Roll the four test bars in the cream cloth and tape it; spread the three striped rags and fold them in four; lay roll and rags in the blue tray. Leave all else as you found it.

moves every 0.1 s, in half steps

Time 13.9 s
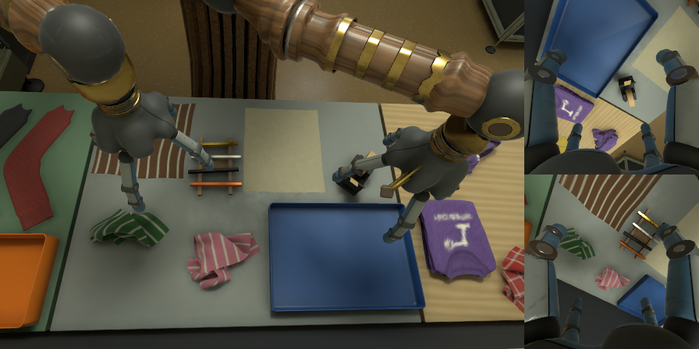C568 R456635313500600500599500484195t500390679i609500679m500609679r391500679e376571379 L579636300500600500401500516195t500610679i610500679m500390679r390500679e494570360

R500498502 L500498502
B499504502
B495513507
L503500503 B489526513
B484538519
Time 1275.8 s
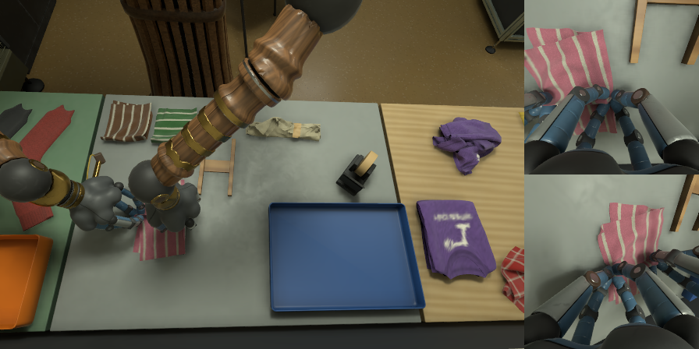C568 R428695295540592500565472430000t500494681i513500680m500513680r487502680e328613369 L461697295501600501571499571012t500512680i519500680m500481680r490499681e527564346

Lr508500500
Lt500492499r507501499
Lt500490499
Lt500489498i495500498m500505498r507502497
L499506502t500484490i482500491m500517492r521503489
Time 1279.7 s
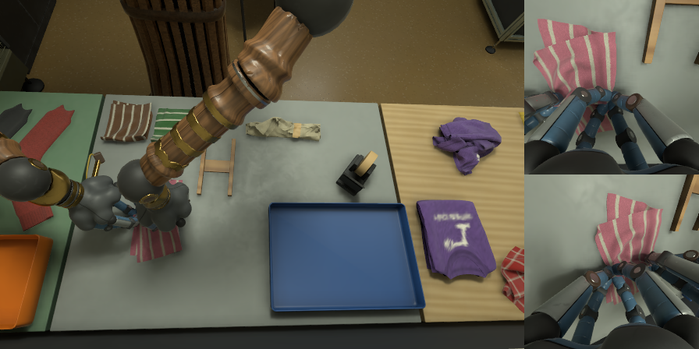C568 R428694295538593500566473430000t500494681i513500680m500513680r487502680e328612368 L455696295500600501570500571003t500507680i513501677m502485678r495496681e525565345

R503482503499500508500e510478480 L501478503498500506500
R501482503501500509500 L501478503498500506500m498532477
R499480502501500509500 L502476501499500508500
R501482503501500507500 L501478503499500508500
R504478502501500507500 L501476503500500506500
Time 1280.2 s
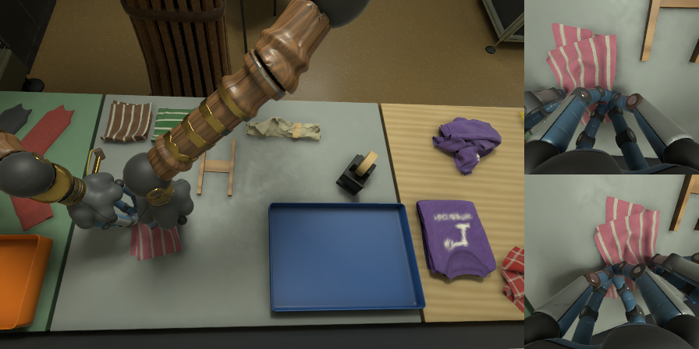C568 R428690295531595500568478430000t500494681i513500680m500513680r487502680e329606364 L455690295493600499570505571003t500507680i513501677m502485678r495496681e531562347

R502476501499500508500 L501474503501500507500e512496503
R501476503499500508500 L502474501501500507500e517492507
R501476503501500509500 L502474501499500508500e518494508
R502470501501500509500 L501472503499500508500
R501470503501500509500 L502472505500500506500
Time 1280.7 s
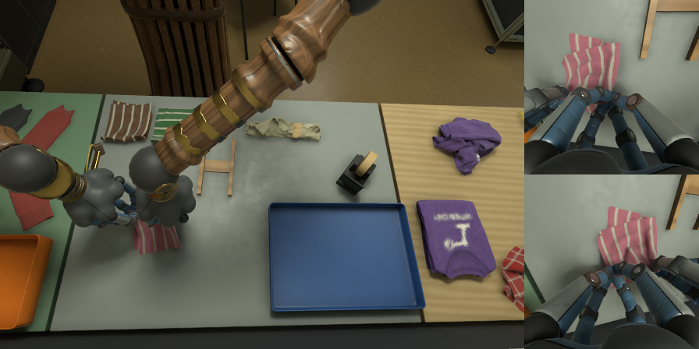C568 R428683295523597500569483430000t500494681i513500680m500513680r487502680e331600360 L455683295487599499570510571003t500507680i513501677m502485678r495496681e537558349

R501470503499500508500 L501470503501500507500
R501466503500500506500 L502468501501500507500
R501462503 L501464503
R501458503e504478484 L501458503e505478498
R503452503e502474484 L501452503e503472499
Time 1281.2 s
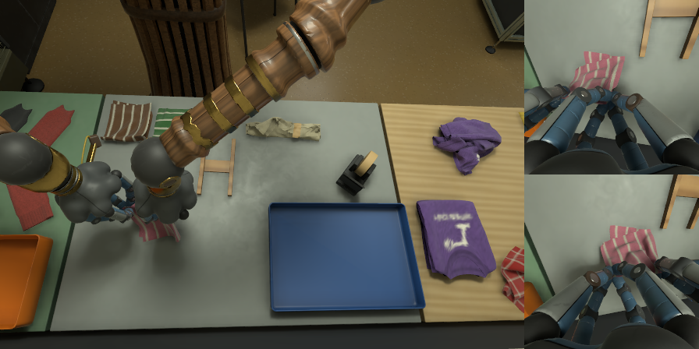C568 R428675295519598500570486430000t500494681i513500680m500513680r487502680e331595357 L456675295483598500569513571003t500507680i513501677m502485678r495496681e541554351

R504448502 L503448503e506474500
R502446501e505490493 L504446502e507476503
R503446503e503476488 L504446502e507476503
R503452503 L506448502e507476505
R504454502 L506454502
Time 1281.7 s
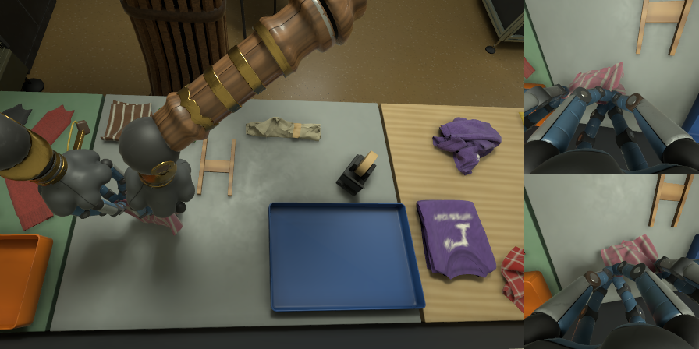C568 R429660295519598499570486430000t500494681i513500680m500513680r487502680e329588354 L457660295483598499569513571003t500507680i513501677m502485678r495496681e545544352

R503462503 L501462503
R501470503 L502470501
R499484502 L501486503
hold
L499498502
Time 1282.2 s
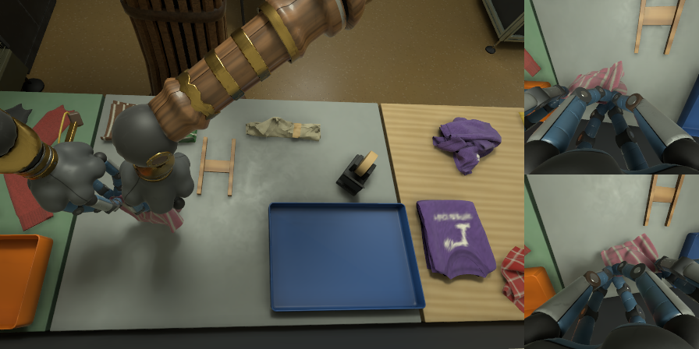C568 R429654295519598500570486430000t500494681i513500680m500513680r487502680e329586354 L458654295483598500569512571003t500507680i513501677m502485678r495496681e546541353

hold
hold
hold
hold
hold
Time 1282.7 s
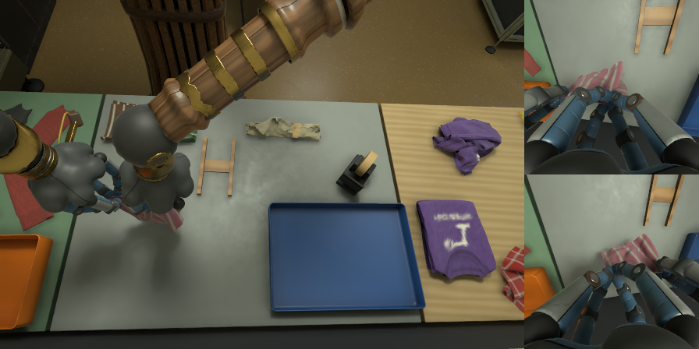C568 R429654295519598500570486430000t500494681i513500680m500513680r487502680e329586354 L458654295483598500569512571003t500507680i513501677m502485678r495496681e546541353

hold
hold
hold
hold
hold
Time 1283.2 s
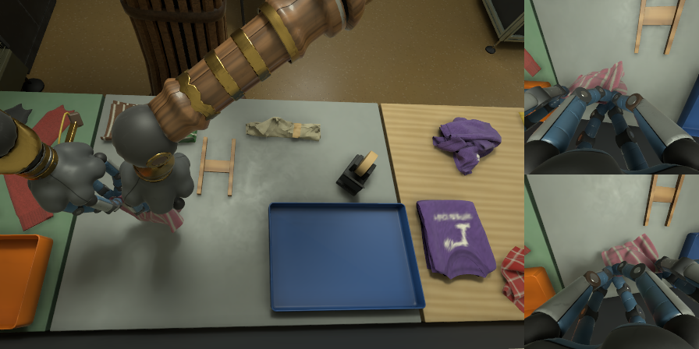C568 R429654295519598500570486430000t500494681i513500680m500513680r487502680e329586354 L458654295483598500569512571003t500507680i513501677m502485678r495496681e546541353

hold
hold
hold
R499498502499500497500t500525483i468500476m500468476r535498475
R499500502500500494500t500507492i488500489m500488488r514498487
R497500503499500491500t500481499i517500500m500514498r486498498
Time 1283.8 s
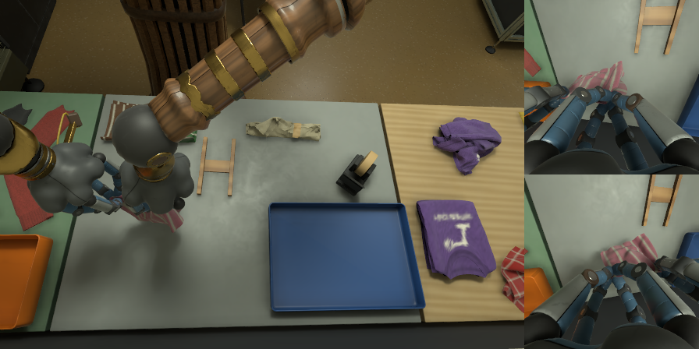C568 R430654295522598500569484430001t500493679i514499678m500513678r486502678e328587354 L458654295483598500569512571003t500507680i513501677m502485678r495496681e546541353

R497498503500500489500t500469500i522500501m500524500r475498500
R495498502501500487500t500471501i526501502m500528503r472498502
R495500502499500487500t500483499i515501501m500516502r484499502
R494498504500500489500t500495499i506500500
R490496502501500492500r501500500
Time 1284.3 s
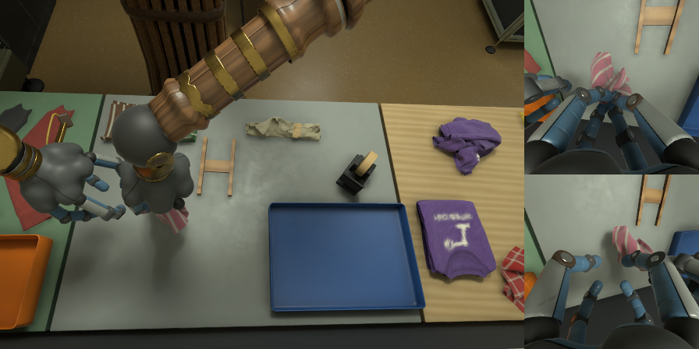C568 R428654295532595500567478430057t500462679i538500679m500538679r461500679e323592359 L457654295483598500569512571003t500507680i513501677m502485678r495496681e546541353

R486496503500500494500r501500500
R481494503499500493500
R481492505499500493500
R482492506
R482492508494504498500 L499494502
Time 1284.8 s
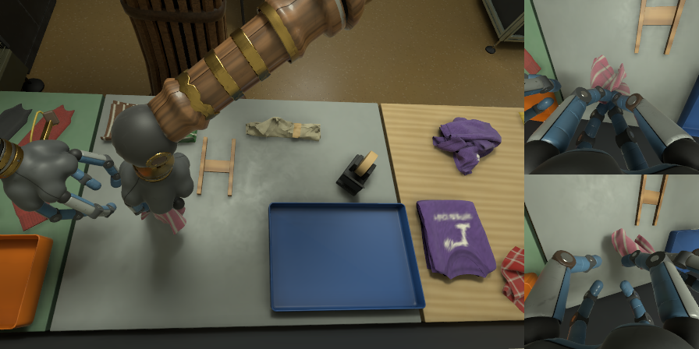C568 R424652296536593499566473430057t500462679i538500679m500538679r462500679e318594363 L457654295483598500569512571003t500507680i513501677m502485678r495496681e546541353

R485490511490506498500e476500516 L499488502
R482486516489506500500 L501480503
R483484521489506500500 L501474503
R483484525489506500500 L502468501
R482484527491506501500 L500464500
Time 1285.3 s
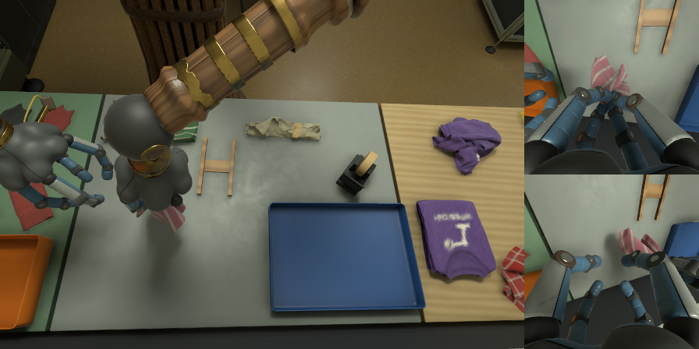C568 R419649300536592487562466429057t500462679i538500679m500538679r462500679e310595369 L458648295483598500569512571003t500507680i513501677m502485678r495496681e547539354

R483482530492506499500 L498462499e496484500
R485484531492504499500 L498462499e494482500
R487486531494504500500 L500464500
R490486530493504501500 L503468499
R494490530493504501500 L500474500
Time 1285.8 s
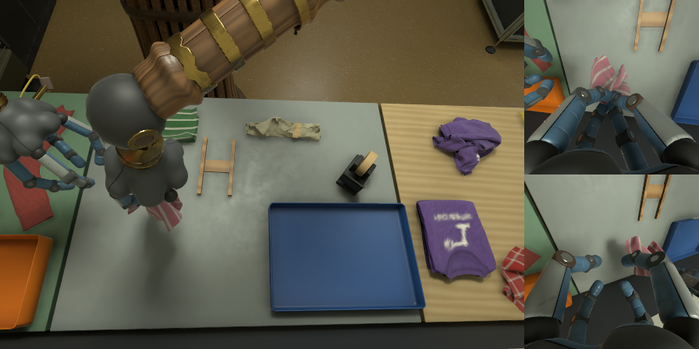C568 R415645307536591478558460429057t500462679i538500679m500538679r462500679e303597376 L457639294483598500569512571003t500507680i513501677m502485678r495496681e547533355

R495494528491506501500 L500478500
R501498529485506505500 L502484501
R507500529481506509500e499500502 L500486500
R516500530478506512500e508500492 L498488499
R523500529476506512500e516506487 L498490499
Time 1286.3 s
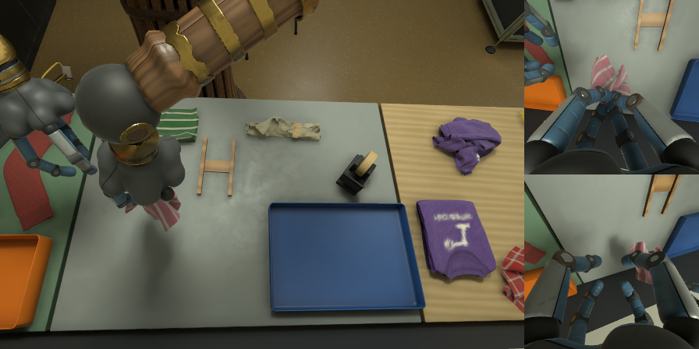C568 R417645314528588461557452433057t500462679i538500679m500538679r462500679e301598379 L457635294483598500569512571003t500507680i513501677m502485678r495496681e547531355

R529502529476508512500 L497490501
R533502531476508512500 L497490501
R536502532476508512500 L495490502
R538504533478508512500 L495490502
R541504532478506512500 L495492502
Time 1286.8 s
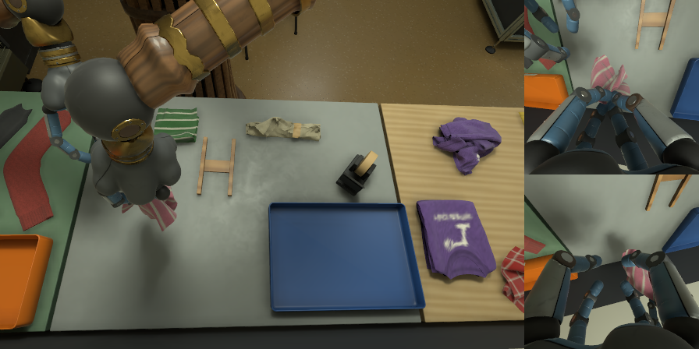C568 R424645321517580443558445440057t500462679i538500679m500538679r462500679e310603373 L456633294483598500569512571003t500507680i513501677m502485678r495496681e546531355

R543502531478506510500 L496492500e489494495
R546504530478506510500 L493492501e489494495
R546504530478506510500 L493492501e492504494
R545504527481506509500 L493494501e492506494
R543504527484506508500 L495494502e492504494
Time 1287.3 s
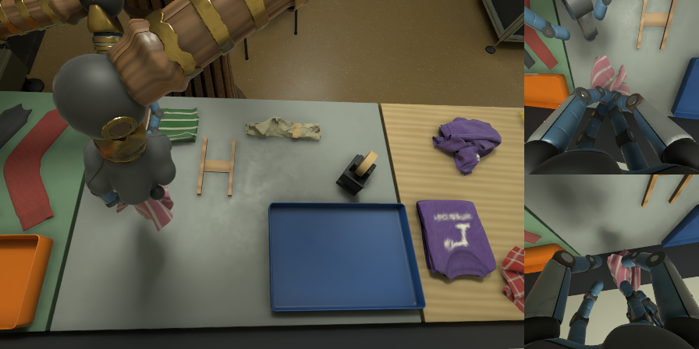C568 R437646328506568427560439448057t500462679i538500679m500538679r462500679e329607364 L454631293483598500569512571003t500507680i513501677m502485678r495496681e545529355

R541504526484506508500 L495494502
R540504523484506506500 L493494501
R536504522487504505500e563508483 L493496501
R530502517490502504500 L495496502
R524502514492502503500 L496496500
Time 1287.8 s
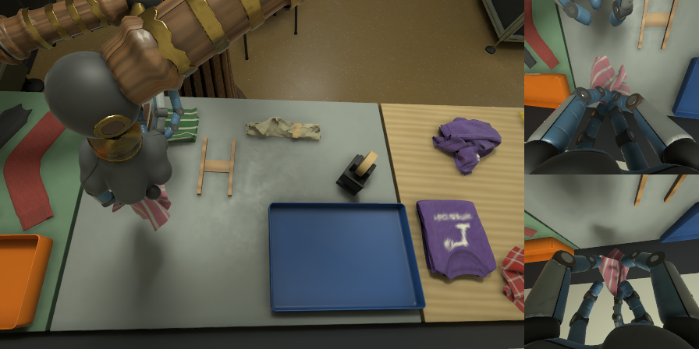C568 R447647333500559419562437454057t500462679i538500679m500538679r462500679e348610359 L453630293483598500569512571003t500507680i513501677m502485678r495496681e544529354

R521502513494502504500
R512500507 L497498503
hold
hold
hold
